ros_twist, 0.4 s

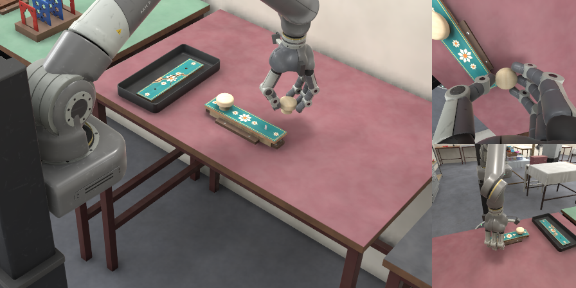R 718 -63 892, 0 0 -100, 89 -46 0, 43, tips 0 -29 175, 30 23 176, 0 37 179, -30 24 177. Base. Camera -555 -960 1988, 58 52 -63, 69 -73 3

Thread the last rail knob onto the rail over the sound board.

twist: {linear: {x: -0.041, y: 0.006, z: 0.002}, angular: {x: 0.00, y: 0.01, z: 2.11}}
gripper: {position: 0.028}
thumb: {thumb_x: 0.000, thumb_y: -0.007, thumb_z: 0.003}
index: {index_x: 0.000, index_y: 0.003, index_z: 0.001}
middle: {middle_x: 0.000, middle_y: 0.003, middle_z: 0.000}
ring: {ring_x: 0.000, ring_y: 0.000, ring_z: 0.000}
cmd_vel: {linear: {x: 0.000, y: 0.000}, angular: {z: 0.000}}
